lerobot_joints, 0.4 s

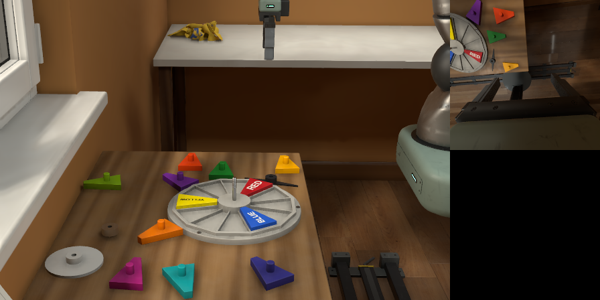R joints 4 9 -19 111 3 60 -25, 436 -157 266, 0 0 -100, 0 -100 0, 110. Torso joints 495. Base. Camera 502 1349 603, 2 -93 -37, -100 -2 0
{"j1.pos": 4.4, "j2.pos": 9.1, "j3.pos": -18.7, "j4.pos": 111.1, "j5.pos": 3.4, "j6.pos": 60.3, "j7.pos": -24.5, "grip.pos": 100, "t1.pos": 495.0, "forward.pos": 0.0, "left.pos": 0.0, "turn_left.pos": 0.0}

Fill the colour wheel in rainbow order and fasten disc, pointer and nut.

{"j1.pos": 4.5, "j2.pos": 9.1, "j3.pos": -18.7, "j4.pos": 111.1, "j5.pos": 3.4, "j6.pos": 60.3, "j7.pos": -24.7, "grip.pos": 100, "t1.pos": 495.0, "forward.pos": 0.0, "left.pos": 86.4, "turn_left.pos": -0.1}
